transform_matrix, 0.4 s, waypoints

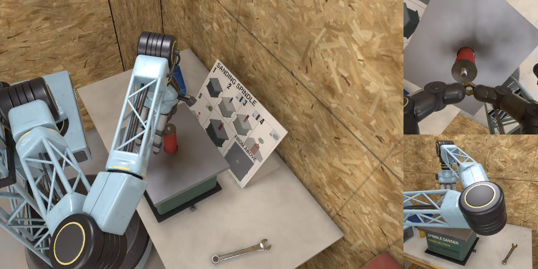R 416 -141 356, -1 -1 -100, -76 -65 1, 9, tips 0 -19 158, 30 95 176, 0 14 160, -30 95 176. Camera 266 -768 1183, 23 53 -81, 93 -37 2
matrix: 0.647 -0.762 -0.008 0.416 -0.762 -0.647 -0.010 -0.141 0.003 0.013 -1.000 0.356; gripper: 0.009; thumb: 0.000 -0.019 0.158; index: 0.030 0.095 0.176; middle: 0.000 0.014 0.160; ring: -0.030 0.095 0.176

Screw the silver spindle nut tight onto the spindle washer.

matrix: 0.680 -0.733 -0.005 0.421 -0.733 -0.680 0.001 -0.132 -0.004 0.003 -1.000 0.337; gripper: 0.000; thumb: 0.000 -0.014 0.156; middle: 0.000 0.007 0.157
